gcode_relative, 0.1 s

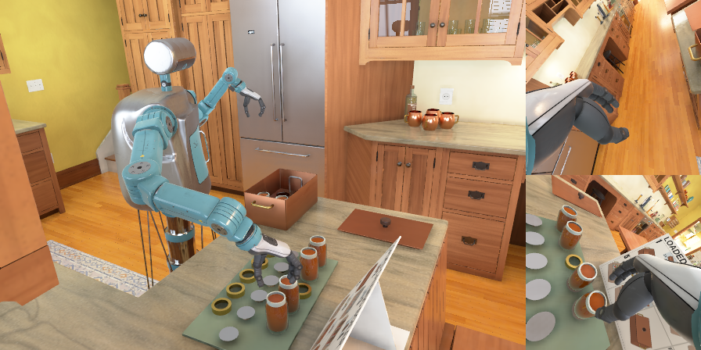R 402 -657 152, 1 1 -100, 98 20 1, 61, tips 15 9 125, 23 84 126, 6 85 126. L 326 474 323, 0 0 -100, -99 -15 0, 44, tips 15 -18 124, 24 -76 125, 6 -76 126. Base. Camera 408 -1462 735, -3 93 -36, 100 1 -5

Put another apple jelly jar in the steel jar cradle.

T1 G91 G1 X0.0 Y0.0 Z0.0 A0.0 B0.0 C0.0 S61.0
T2 G91 G1 X0.0 Y0.0 Z0.0 A0.0 B0.0 C0.0 S43.8
